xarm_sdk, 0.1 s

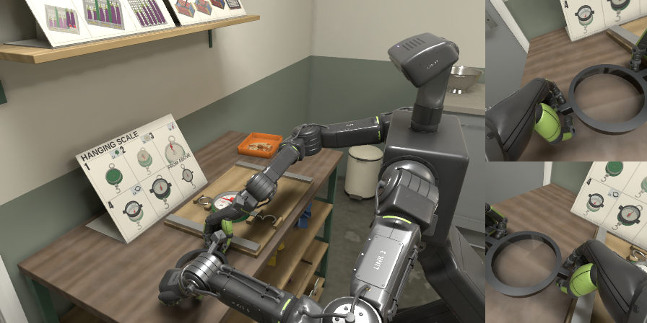R 498 234 845, -1 34 -94, 100 2 0, 13, tips 15 27 125, 15 67 125, 6 43 74, -10 40 66, -21 39 59. L 494 401 827, 1 -34 -94, -100 -3 -1, 13, tips 17 -27 107, 18 -66 108, 6 -43 74, -10 -40 66, -21 -39 60. Base. Camera 89 935 1521, 37 -81 -45, -91 -40 -2
right.set_servo_cartesian([497.9, 234.0, 844.8, -179.9, -19.6, 91.2])
right.set_gripper_position(118)
right.move_thumb(15.1, 26.6, 124.5)
right.move_index(15.2, 66.8, 125.1)
right.move_middle(6.4, 43.2, 74.2)
right.move_ring(-9.7, 40.2, 66.4)
right.move_little(-20.7, 39.1, 59.4)
left.set_servo_cartesian([494.1, 400.6, 826.7, -179.7, -19.7, -88.7])
left.set_gripper_position(115)
left.move_thumb(17.2, -26.9, 106.5)
left.move_index(17.6, -66.3, 107.8)
left.move_middle(6.3, -43.4, 74.3)
left.move_ring(-9.6, -40.1, 66.2)
left.move_little(-21.4, -39.0, 60.1)
base.move(0.0, 0.0, 0.0)

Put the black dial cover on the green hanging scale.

right.set_servo_cartesian([498.3, 233.1, 845.5, -179.9, -19.7, 91.1])
right.set_gripper_position(52)
right.move_thumb(15.1, 32.7, 124.5)
right.move_index(15.3, 62.7, 125.1)
right.move_middle(5.7, 43.3, 73.9)
right.move_ring(-9.8, 40.6, 66.2)
right.move_little(-20.9, 39.3, 59.0)
left.set_servo_cartesian([494.0, 400.5, 826.9, -179.7, -19.7, -88.7])
left.set_gripper_position(51)
left.move_thumb(17.2, -32.2, 106.4)
left.move_index(17.7, -61.0, 107.7)
left.move_middle(6.5, -43.6, 74.4)
left.move_ring(-9.7, -40.4, 65.7)
left.move_little(-20.7, -38.7, 59.7)
